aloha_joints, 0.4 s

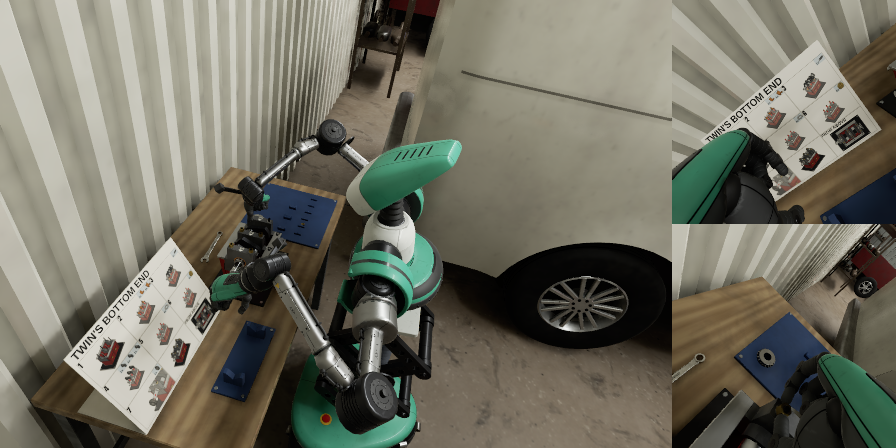R joints 126 19 -118 93 94 -102 143, 512 -119 177, 0 0 -100, 19 -98 0, 5, tips 17 32 107, 19 59 109, 6 45 62, -10 43 56, -22 42 51. L joints 104 101 -66 134 90 -81 33, 381 340 281, 0 1 -100, -100 1 0, 22, tips 15 -21 124, 15 -72 125, 6 -43 74, -10 -40 66, -21 -39 60. Torso joints 230. Base. Camera 96 935 1112, 9 -77 -63, -96 -23 14
[1.815, 1.764, -1.154, 2.341, 1.565, -1.421, 0.584, 0.23, 0.015, -0.021, 0.124, 0.015, -0.072, 0.125, 0.006, -0.043, 0.074, -0.010, -0.040, 0.066, -0.021, -0.039, 0.060, 2.194, 0.327, -2.056, 1.615, 1.643, -1.787, 2.500, 0.05, 0.017, 0.032, 0.107, 0.019, 0.059, 0.109, 0.006, 0.045, 0.062, -0.010, 0.043, 0.056, -0.022, 0.042, 0.051, 0.230, 0.000, 0.000, 0.000]

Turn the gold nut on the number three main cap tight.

[1.816, 1.763, -1.153, 2.340, 1.565, -1.422, 0.585, 0.23, 0.015, -0.021, 0.124, 0.015, -0.073, 0.125, 0.006, -0.044, 0.073, -0.010, -0.040, 0.066, -0.021, -0.039, 0.060, 2.287, 0.573, -2.078, 1.950, 1.331, -1.443, 1.921, 0.09, 0.017, 0.030, 0.106, 0.019, 0.064, 0.109, 0.006, 0.044, 0.068, -0.010, 0.042, 0.060, -0.021, 0.041, 0.054, 0.230, 0.000, 0.000, 0.000]
